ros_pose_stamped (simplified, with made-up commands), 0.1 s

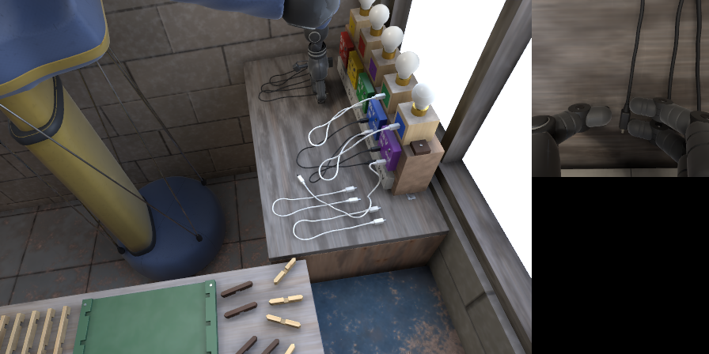R 764 -152 788, 6 -3 -100, 33 94 0, 20, tips 0 -22 158, 15 20 160, -15 20 160. Camera 296 -1047 1683, 14 57 -81, 93 -36 -10
pose: {position: {x: 0.7638, y: -0.1517, z: 0.7884}, orientation: {x: 0.168, y: 0.985, z: -0.007, w: 0.032}}
gripper: {position: 0.0202}
thumb: {thumb_x: 0.0000, thumb_y: -0.0224, thumb_z: 0.1585}
index: {index_x: 0.0152, index_y: 0.0202, index_z: 0.1598}
middle: {middle_x: -0.0152, middle_y: 0.0204, middle_z: 0.1598}

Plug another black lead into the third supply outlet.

pose: {position: {x: 0.7632, y: -0.1536, z: 0.7856}, orientation: {x: 0.176, y: 0.984, z: -0.008, w: 0.032}}
gripper: {position: 0.0205}
thumb: {thumb_x: 0.0000, thumb_y: -0.0223, thumb_z: 0.1585}
index: {index_x: 0.0152, index_y: 0.0202, index_z: 0.1599}
middle: {middle_x: -0.0152, middle_y: 0.0202, middle_z: 0.1599}
